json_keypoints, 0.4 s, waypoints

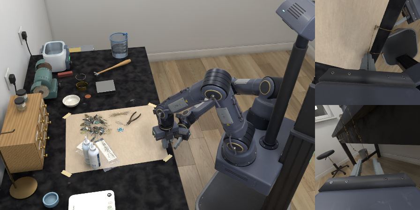R 405 171 630, -15 98 -10, 96 12 -24, 33. L 356 314 792, 0 0 -100, -51 -86 0, 0. Camera -216 1198 1936, 44 -62 -65, -81 -58 1
{"right": {"points": [422.6, 52.7, 641.9, 379.2, 167.5, 636.1, 430.1, 173.9, 623.5]}, "left": {"points": [355.9, 313.7, 912.3, 350.4, 305.5, 792.3, 360.7, 323.0, 792.4]}}

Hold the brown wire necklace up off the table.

{"right": {"points": [351.6, 73.9, 660.1, 359.6, 193.4, 632.6, 410.3, 178.5, 633.4]}, "left": {"points": [356.5, 313.4, 909.7, 351.3, 305.4, 789.6, 361.5, 322.9, 789.7]}}
